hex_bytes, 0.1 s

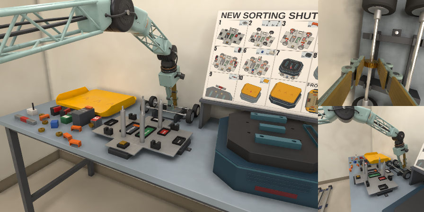R 99 451 1264, 16 94 29, -44 33 -84, 37. Base. Camera 510, 1 34 94, 100 -3 0

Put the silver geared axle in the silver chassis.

8067D07757F57FE80FDB8800800800
